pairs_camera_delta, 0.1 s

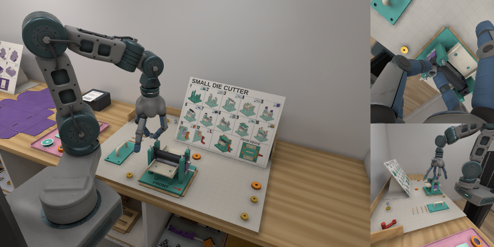R -123 37 933, -5 85 53, 92 24 -30, 11, tips 0 -15 157, 98 0 156, 0 15 157, -98 0 156. Base. Camera 711, 5 -85 -52

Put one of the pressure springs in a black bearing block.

position x=+7 y=+24 z=+1 rotation rx=-0.8 ry=-0.3 rz=-0.2 grip=-11 thumb thumb_x=+0 thumb_y=+5 thumb_z=-3 index index_x=+0 index_y=+0 index_z=+0 middle middle_x=+0 middle_y=-8 middle_z=-4 ring ring_x=+0 ring_y=+0 ring_z=+0 | base forward=+0 left=+0 turn_left=+0.0
